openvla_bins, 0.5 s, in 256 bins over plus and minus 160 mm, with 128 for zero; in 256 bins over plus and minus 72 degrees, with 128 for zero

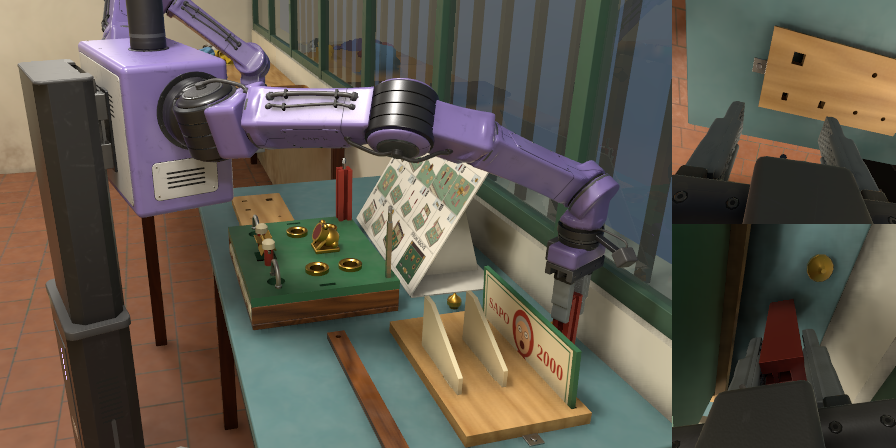R 385 141 1127, -1 92 38, 76 -24 60, 33. L -207 -207 1753, 0 92 38, 32 36 -87, 69. Base. Camera 653, 0 -92 -38

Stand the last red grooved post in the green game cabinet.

124 92 116 128 131 129 0 128 128 128 128 128 128 187 128 128 128
